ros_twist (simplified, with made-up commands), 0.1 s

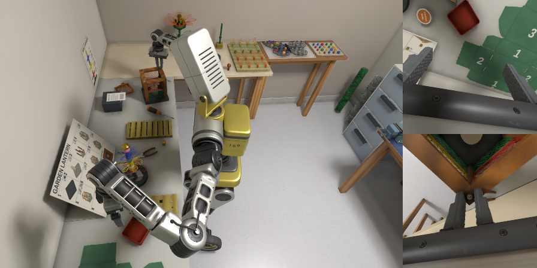R 378 -646 988, 1 0 -100, 99 -12 0, 16. L 335 396 1140, 0 0 -100, -33 94 0, 110. Base. Camera 86 732 1925, -1 -65 -76, -100 -5 5

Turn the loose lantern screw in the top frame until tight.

right_twist: {linear: {x: 0.000, y: 0.000, z: 0.000}, angular: {x: 0.01, y: 0.00, z: 2.00}}
right_gripper: {position: 0.016}
left_twist: {linear: {x: 0.000, y: 0.000, z: 0.000}, angular: {x: 0.00, y: 0.00, z: 0.00}}
left_gripper: {position: 0.110}
cmd_vel: {linear: {x: 0.000, y: 0.000}, angular: {z: 0.00}}
